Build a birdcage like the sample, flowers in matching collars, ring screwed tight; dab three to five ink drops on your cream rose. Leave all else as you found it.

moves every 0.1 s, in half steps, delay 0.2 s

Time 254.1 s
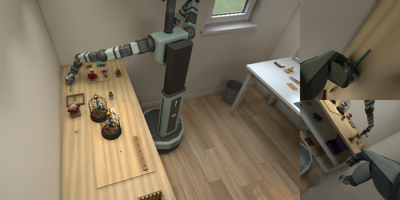C546 R533739668494600497413493452037t513515604i520564605m505565605r492534555e599637680 L340779574503600492595500531000t515470590i517455591m505463560r492466553e422702563

L502462498
L504454499m500500497r500500498
L504450499
L504456499
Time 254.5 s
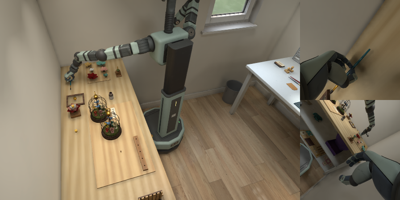C546 R533739668494600497413493452037t513515604i520564605m505565605r492534555e599637680 L340774575503600492595500531000t515470590i516455592m505463557r492466551e421699561

L502468498m500499499r500499499
L502478498
hold
hold
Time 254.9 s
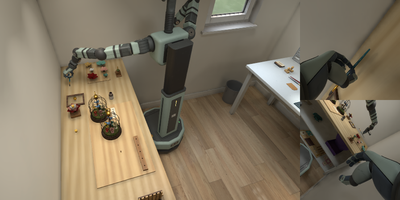C546 R533739668494600497413493452037t513515604i520564605m505565605r492534555e599637680 L340765574503600492595500532000t515470590i516455592m505463554r492466549e421694557

L504498501
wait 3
L504496501
hold
hold
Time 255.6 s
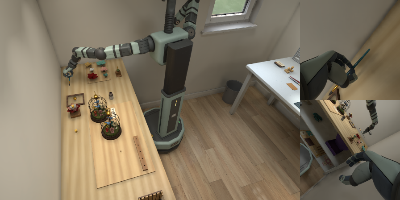C546 R533739668494600497413493452037t513515604i520564605m505565605r492534555e599637680 L340764575503600492595500532000t515470590i516455592m505462554r492465549e421694557

hold
L508484500499500504500
L515466499500500510500
L523442499501500516500
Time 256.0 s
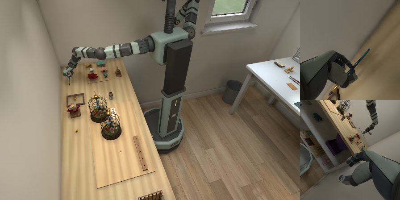C546 R533739668494600497413493452037t513515604i520564605m505565605r492534555e599637680 L341764575503600491595500532000t515470590i516455592m505462554r492465549e421694557

L533422497501500523500
L537410497501500527500
L537408499501502527500
L535410501501502527500
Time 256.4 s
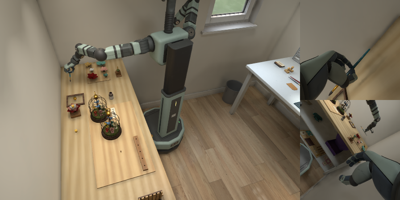C546 R533739668494600497413493452037t513515604i520564605m505565605r492534555e599637680 L345751574489599492594513532000t515470590i516455592m505462554r492465549e423688545

L535412501501500527500
L535412501501500525500
L533416499501500525500
L527436499500500518500
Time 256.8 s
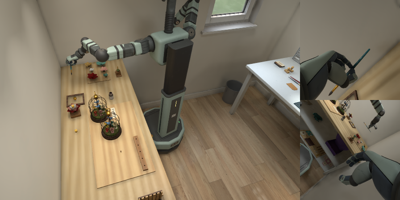C546 R533739668494600497413493452037t513515604i520564605m505565605r492534555e599637680 L352731574469595492589532531000t515470590i516455592m505462554r492465549e428682534

L518460500502500513500
L508480500
hold
hold
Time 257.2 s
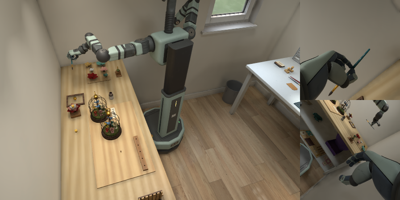C546 R533739668494600497413493452037t513515604i520564605m505565605r492534555e599637680 L356719574457590494585542532000t515470590i516455592m505462554r492465549e430680530

hold
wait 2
B500500504
B498501514
B495502529
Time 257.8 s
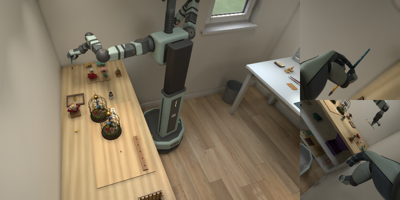C546 R533739668494600497413493452037t513515604i520564605m505565605r492534555e599637680 L356719574457590494585542532000t515470590i516455592m505462554r492465549e430680530

B493503544
B492504556
B491504565
B490505570
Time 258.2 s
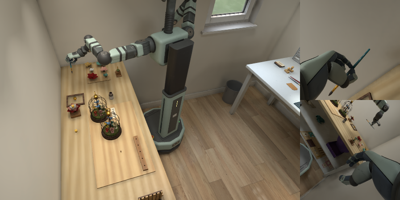C546 R527739665494600496417493445037t513515604i520564605m505565605r492534555e591637682 L357719558458590490582542538000t515470590i516455592m505462554r492465549e435680519

B489505571
B489504568
B490504563
B492504554
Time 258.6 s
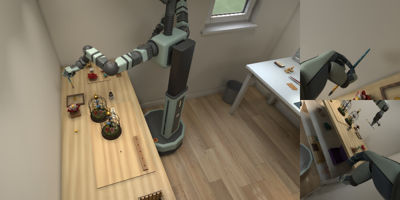C546 R511739654495600495430493429037t513515604i520564605m505565605r492534555e570637684 L366719514461590482572542554000t515470590i516455592m505462554r492465549e450680492

B494503541
B496501527
B499501513
B500501509
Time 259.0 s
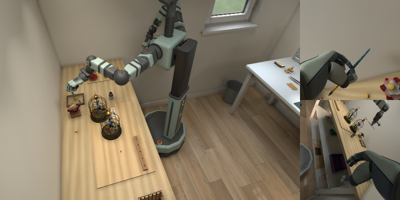C546 R500739642496600495442493418037t513515604i520564605m505565605r492534555e554637682 L381719480465590476563542566000t515470590i516455592m505462554r492465549e467680474

B498502518
B496504535
B495507550
B494508560
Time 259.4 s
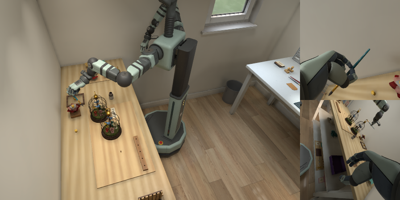C546 R497740640496600494446493416037t513515604i520564605m505565605r492534555e549637681 L385719473466590474560542568000t515470590i516455592m505462554r492465549e472680469

B493509567
B493509570
B493509571
B493508567
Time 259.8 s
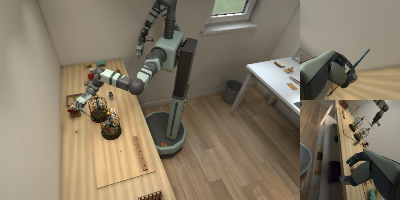C546 R486739625497600494462493408037t513515604i520564605m505565605r492534555e530637675 L406719441471590469547542578000t515470590i516455592m505462554r492465549e491680453

B494507561
B495506550
B496505537
B498503522
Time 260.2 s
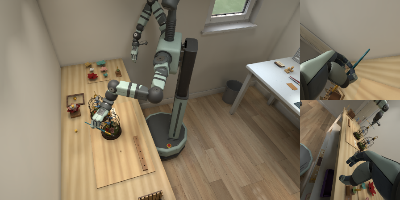C546 R478739606498600493481493402037t513515604i520564605m505565605r492534555e510637664 L436719409478590463530542586000t515470590i516455592m505462554r492465549e517680439

hold
hold
hold
hold
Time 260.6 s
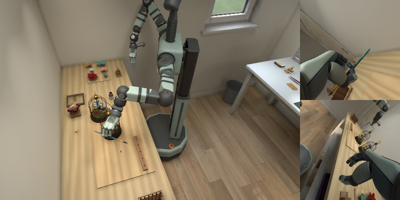C546 R475739598499600493489493401037t513515604i520564605m505565605r492534555e503637659 L449719399481590462523542588000t515470590i516455592m505462554r492465549e527680435

hold
hold
E488502
E461506
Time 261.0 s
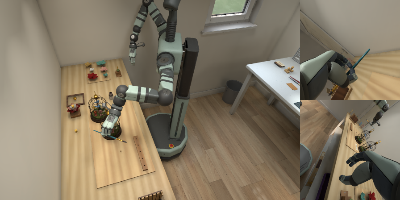C546 R475739599499600493488493401037t513515604i520564605m505565605r492534555e504637659 L448719400481590462524542588000t515470590i516455592m505462554r492465549e527680435

L500496504 E428511
E402515
E395516
E408514
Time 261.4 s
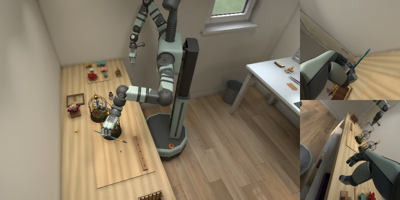C546 R475739599499600493488493401037t513515604i520564605m505565605r492534555e504637659 L448719400481590462524542588000t515470590i516455592m505462554r492465549e527680435

E439509
hold
hold
hold
